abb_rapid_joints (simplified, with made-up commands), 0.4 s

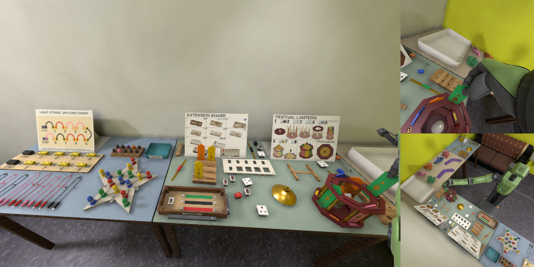R joints 54 50 55 -89 53, 528 -683 1032, 10 -4 -99, 4 -100 5, 0, tips 15 39 124, 23 53 125, 7 53 125, -11 43 56. Torso joints 676. Base. Camera 138 9 1449, 81 8 -58, 10 -99 0
MoveAbsJ [53.9,49.9,55.4,-89.0,53.3], v10, fine, tool0;
g_MoveTo 0.0;
Set_thumb [15.2,39.1,124.0];
Set_index [23.2,53.4,125.4];
Set_middle [6.7,53.0,125.0];
Set_ring [-10.7,43.1,56.1];
Set_torso [676.3];
Set_base [0.0,0.0,0.0];

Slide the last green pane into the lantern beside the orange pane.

MoveAbsJ [53.8,49.9,55.6,-89.2,53.4], v150, fine, tool0;
g_MoveTo 0.3;
Set_thumb [17.0,54.1,118.2];
Set_index [21.6,45.7,122.4];
Set_middle [5.8,45.8,121.2];
Set_ring [-10.8,43.2,56.1];
Set_torso [629.4];
